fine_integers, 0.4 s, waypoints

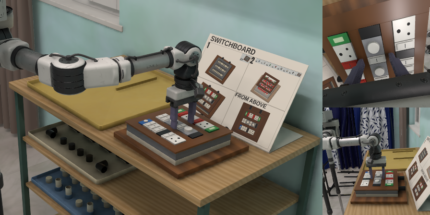R 604 -472 90, 0 1 -100, -99 10 0, 60. Base. Camera -545 -1455 818, 66 62 -41, 70 -71 5
60364,-47216,9042,-21000,23262,97,6029,0,0,0

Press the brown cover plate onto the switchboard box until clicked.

60487,-45658,7908,-20903,23350,98,6029,6,0,-1
